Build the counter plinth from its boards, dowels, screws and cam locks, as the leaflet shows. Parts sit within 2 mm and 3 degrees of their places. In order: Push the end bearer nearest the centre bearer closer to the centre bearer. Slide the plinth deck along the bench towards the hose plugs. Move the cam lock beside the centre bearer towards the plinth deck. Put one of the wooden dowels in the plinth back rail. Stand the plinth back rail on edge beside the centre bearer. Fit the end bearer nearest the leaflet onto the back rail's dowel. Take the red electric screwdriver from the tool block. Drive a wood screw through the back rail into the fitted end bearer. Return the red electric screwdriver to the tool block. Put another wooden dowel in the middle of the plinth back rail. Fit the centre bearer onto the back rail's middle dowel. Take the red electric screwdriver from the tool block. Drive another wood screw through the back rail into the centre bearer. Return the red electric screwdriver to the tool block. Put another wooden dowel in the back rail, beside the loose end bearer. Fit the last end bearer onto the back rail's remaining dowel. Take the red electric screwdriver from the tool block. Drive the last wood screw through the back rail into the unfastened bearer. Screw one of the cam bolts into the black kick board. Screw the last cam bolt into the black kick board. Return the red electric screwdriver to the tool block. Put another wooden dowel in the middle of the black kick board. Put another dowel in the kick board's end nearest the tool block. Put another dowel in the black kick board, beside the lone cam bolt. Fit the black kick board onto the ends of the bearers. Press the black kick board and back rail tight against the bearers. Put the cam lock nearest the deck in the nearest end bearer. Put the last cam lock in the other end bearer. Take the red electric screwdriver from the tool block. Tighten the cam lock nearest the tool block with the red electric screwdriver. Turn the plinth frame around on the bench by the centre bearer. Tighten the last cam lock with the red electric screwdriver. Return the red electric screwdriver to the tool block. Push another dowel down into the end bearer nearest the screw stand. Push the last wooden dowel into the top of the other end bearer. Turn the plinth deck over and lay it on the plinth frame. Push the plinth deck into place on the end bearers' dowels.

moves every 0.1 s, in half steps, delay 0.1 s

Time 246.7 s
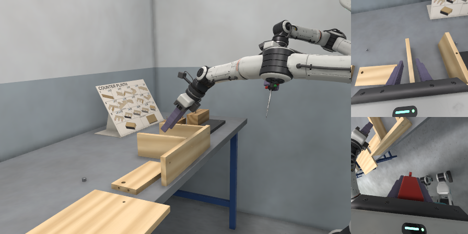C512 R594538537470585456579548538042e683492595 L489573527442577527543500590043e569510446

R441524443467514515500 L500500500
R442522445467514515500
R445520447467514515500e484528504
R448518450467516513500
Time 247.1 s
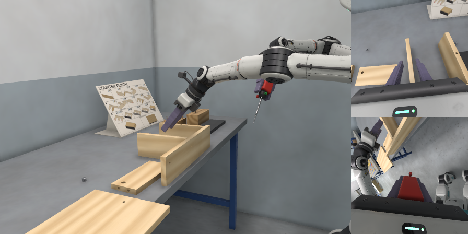C512 R579544523455565439575564514042e678501596 L489573527442577527543500590043e569510446

R449518452467518513500
R452518455469518511500
R455516460467518510500
R456516462469520508500
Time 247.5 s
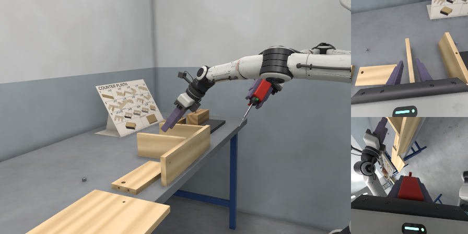C512 R570548515444548433571570491042e674506596 L489573527442577527543500590043e569510446

R458518466469520508500
R459518467469520508500
R462518473472522508500
R466518474472524508500
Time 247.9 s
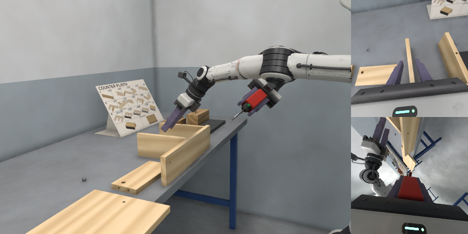C512 R560553506430526434562568461042e666518595 L489573527442577527543500590043e569510446

R466518477472524506500
R466520480472524506500
R470522484473524504500e468554479
R475522486473526504500
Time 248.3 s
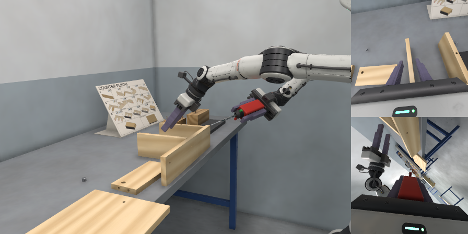C512 R553557502419511443551561440042e660524592 L489573527442577527543500590043e569510446

R477522489475526503500
R479524490475526503500
R480524491475528503500
R484526493476528501500
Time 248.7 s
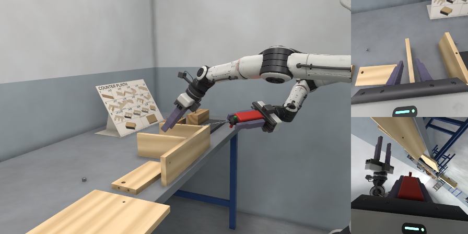C512 R548562500409499459536548420042e654537586 L489573527442577527543500590043e569510446

R487528496476528501500
R489528497476528501500
R492530497479530501500
R496530499480530500500
